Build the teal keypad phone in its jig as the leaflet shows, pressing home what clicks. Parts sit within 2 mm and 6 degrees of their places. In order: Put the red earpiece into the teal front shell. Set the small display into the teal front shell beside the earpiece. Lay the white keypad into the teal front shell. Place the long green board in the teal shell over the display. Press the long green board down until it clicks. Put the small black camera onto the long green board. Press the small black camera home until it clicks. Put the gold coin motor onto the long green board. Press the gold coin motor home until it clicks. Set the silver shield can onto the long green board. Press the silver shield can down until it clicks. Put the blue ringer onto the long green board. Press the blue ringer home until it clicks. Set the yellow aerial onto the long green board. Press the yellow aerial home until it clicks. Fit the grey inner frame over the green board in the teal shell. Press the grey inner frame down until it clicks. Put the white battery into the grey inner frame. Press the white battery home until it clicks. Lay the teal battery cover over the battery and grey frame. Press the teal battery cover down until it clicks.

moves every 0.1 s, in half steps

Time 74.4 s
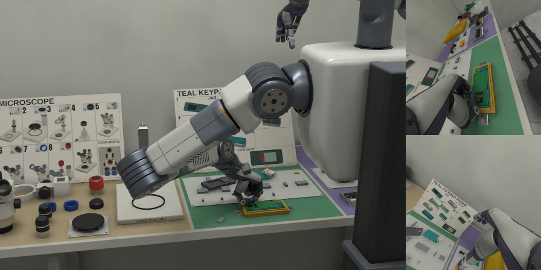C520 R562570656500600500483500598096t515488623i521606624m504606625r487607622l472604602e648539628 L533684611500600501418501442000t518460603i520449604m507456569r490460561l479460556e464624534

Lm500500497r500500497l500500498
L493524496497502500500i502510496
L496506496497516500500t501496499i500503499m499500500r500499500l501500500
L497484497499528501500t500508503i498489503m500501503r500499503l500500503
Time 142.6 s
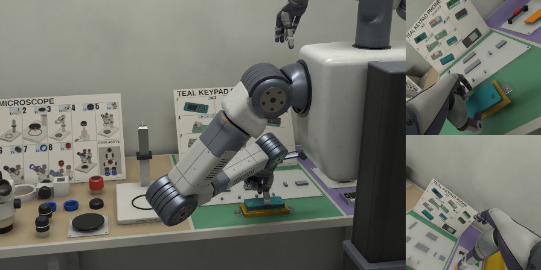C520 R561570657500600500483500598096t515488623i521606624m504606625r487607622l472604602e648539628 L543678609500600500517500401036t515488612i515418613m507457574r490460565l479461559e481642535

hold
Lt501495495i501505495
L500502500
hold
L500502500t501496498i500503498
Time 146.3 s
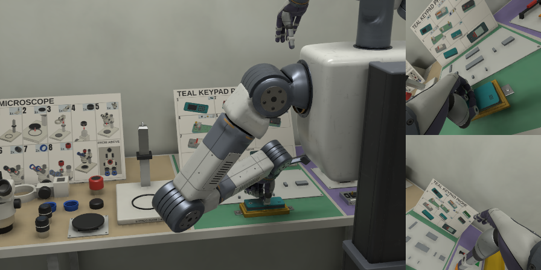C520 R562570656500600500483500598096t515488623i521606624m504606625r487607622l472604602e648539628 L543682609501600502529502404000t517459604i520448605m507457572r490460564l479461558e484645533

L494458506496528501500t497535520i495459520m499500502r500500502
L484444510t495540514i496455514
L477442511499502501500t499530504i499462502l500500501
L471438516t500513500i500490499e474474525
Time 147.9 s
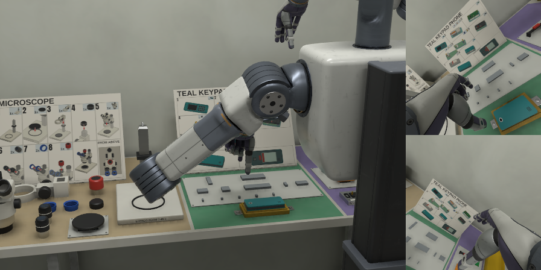C520 R561570657500600500483500598096t515488623i521606624m504606625r487607622l472604602e648539628 L529653617500600500517500401055t515501624i515406625m506457574r491460566l479461560e471631543

hold
hold
hold
hold
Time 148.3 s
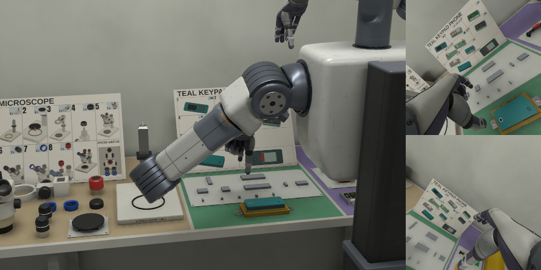C520 R561570657500600500483500598096t515488623i521606624m504606625r487607622l472604602e648539628 L529653617500600500517500401055t515501624i515406625m506457574r491460566l479461560e471631543

done
